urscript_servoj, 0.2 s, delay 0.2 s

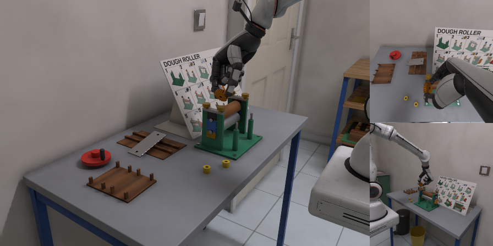R joints 13 -8 123 11 55 -11, 513 24 208, -17 51 -84, 89 -29 -36, 17, tips 21 41 176, 21 95 178, 10 64 89, -15 60 80, -31 59 73. Torso joints 483. Base. Camera 51 881 496, 54 -76 -38, -81 -58 1
servoj([0.2254, -0.1321, 2.1447, 0.1877, 0.9580, -0.1923])
rq_move(223)
set_thumb([0.021, 0.041, 0.176])
set_index([0.021, 0.095, 0.178])
set_middle([0.010, 0.064, 0.089])
set_ring([-0.015, 0.060, 0.080])
set_little([-0.031, 0.059, 0.073])
set_torso([0.483])
set_base([0.000, 0.000, 0.0000])

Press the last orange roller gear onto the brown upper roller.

servoj([0.5730, 0.0823, 1.9866, 0.3900, 1.2764, -0.7543])
rq_move(251)
set_thumb([0.024, 0.072, 0.167])
set_index([0.026, 0.064, 0.168])
set_ring([-0.015, 0.061, 0.079])
set_base([0.000, 0.000, -0.0001])
